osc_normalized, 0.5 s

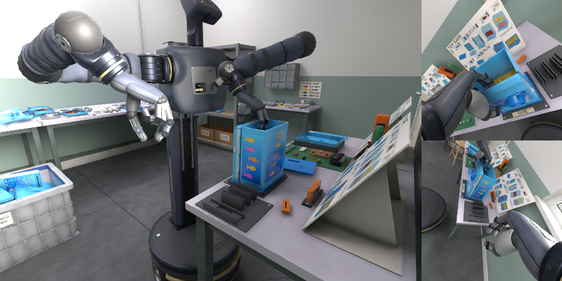R 461 -368 252, 0 0 -100, 28 96 0, 16, tips 15 32 124, 23 62 125, 6 63 125, -10 40 66, -21 39 59. L 379 29 191, -4 5 -100, -92 -38 1, 45, tips 15 -16 124, 25 -76 125, 7 -76 125, -10 -41 64, -22 -39 58. Base. Camera 914 -519 381, -79 54 -30, 57 82 -1

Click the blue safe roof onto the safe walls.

[0.000, 0.000, 0.000, 0.000, 0.000, 0.000, 0.67, 0.000, 0.000, 0.000, 0.000, 0.000, 0.000, 0.000, 0.000, 0.000, 0.000, 0.000, 0.000, 0.000, 0.000, 0.000, -0.003, 0.000, 0.249, 0.000, 0.000, 0.000, 0.07, 0.000, 0.000, 0.000, -0.008, -0.002, 0.000, 0.000, 0.000, 0.000, 0.001, 0.001, 0.013, 0.000, 0.000, 0.000, 0.000, 0.000, 0.000]
